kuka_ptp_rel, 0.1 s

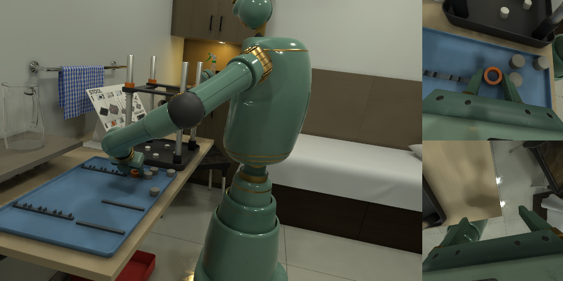R joints 7 45 1 131 160 163 137, 330 -347 899, 0 0 -100, 0 -100 0, 110. L joints 54 60 -80 83 -75 60 -109, 435 273 786, 0 -67 -74, -100 1 0, 42. Torso joints 329. Base. Camera 24 1171 1231, 15 -94 -29, -98 -19 11

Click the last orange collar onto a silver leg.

; hold
